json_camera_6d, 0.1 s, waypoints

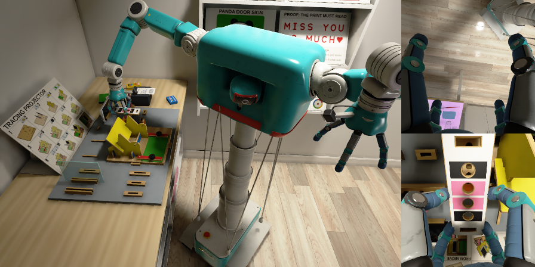R -403 -119 1252, -3 76 65, -75 41 -52, 61, tips 0 -39 123, 39 0 123, 0 35 122, -35 0 122. L 352 40 593, -2 77 63, -78 -41 47, 126, tips 0 73 123, 73 0 123, 0 -73 123, -73 0 123. Base. Camera 862, 2 -77 -63
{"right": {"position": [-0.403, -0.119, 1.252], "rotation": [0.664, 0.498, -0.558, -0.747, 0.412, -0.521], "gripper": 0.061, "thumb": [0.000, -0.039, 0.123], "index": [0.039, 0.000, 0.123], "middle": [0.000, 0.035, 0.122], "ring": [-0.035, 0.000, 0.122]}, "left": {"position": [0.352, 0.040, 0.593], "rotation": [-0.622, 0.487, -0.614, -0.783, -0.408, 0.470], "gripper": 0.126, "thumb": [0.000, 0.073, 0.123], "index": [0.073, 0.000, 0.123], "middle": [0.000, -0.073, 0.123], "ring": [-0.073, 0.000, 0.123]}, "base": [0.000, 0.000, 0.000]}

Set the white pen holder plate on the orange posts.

{"right": {"position": [-0.382, -0.105, 1.260], "rotation": [0.675, 0.482, -0.559, -0.738, 0.419, -0.529], "gripper": 0.046, "thumb": [0.000, -0.023, 0.119], "index": [0.016, -0.002, 0.116], "middle": [0.002, 0.019, 0.118], "ring": [-0.019, -0.002, 0.117]}, "left": {"position": [0.352, 0.040, 0.593], "rotation": [-0.622, 0.486, -0.615, -0.783, -0.408, 0.469], "gripper": 0.126, "thumb": [0.000, 0.073, 0.123], "index": [0.073, 0.000, 0.123], "middle": [0.000, -0.073, 0.123], "ring": [-0.073, 0.000, 0.123]}, "base": [0.000, 0.000, -0.001]}
